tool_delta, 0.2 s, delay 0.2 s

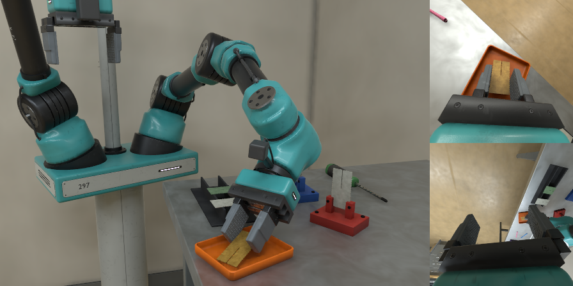R -225 6 685, 0 100 0, 81 0 58, 94. L 42 273 540, -48 63 -61, -78 1 63, 36. Camera 303, 0 23 97, 100 0 0

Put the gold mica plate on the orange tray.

L500500501500500500508
